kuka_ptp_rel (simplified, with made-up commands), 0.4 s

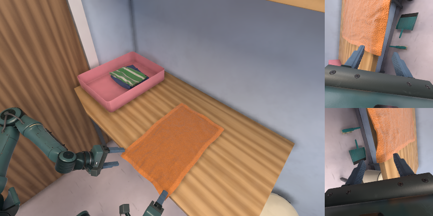R joints 124 50 -125 138 -144 56 14, 469 -127 775, 80 26 -54, 56 0 83, 68. L joints 105 55 -103 138 -141 65 2, 468 127 776, 80 -25 -55, -57 -1 -82, 68. Torso joints 105. Base. Camera 330 -259 1475, 50 48 -72, 70 -71 2

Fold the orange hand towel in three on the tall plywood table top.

R: PTP_REL {A1 -5.31, A2 0.98, A3 1.67, A4 0.66, A5 -6.12, A6 2.33, A7 0.98}
R: GRIP(70.6)
L: PTP_REL {A1 -2.68, A2 0.23, A3 -1.41, A4 0.90, A5 -6.41, A6 0.26, A7 1.84}
L: GRIP(70.1)
SET_torso({t1 1.4})
